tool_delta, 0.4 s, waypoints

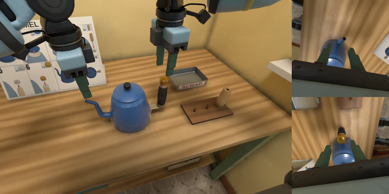R 57 226 359, 0 100 1, 39 1 -92, 52. L -168 248 285, 0 100 0, -41 0 91, 45. Camera 1231, 0 71 71, 100 0 0

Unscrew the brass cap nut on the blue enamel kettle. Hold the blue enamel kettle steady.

R500496502500500541500 L499502502500500512500
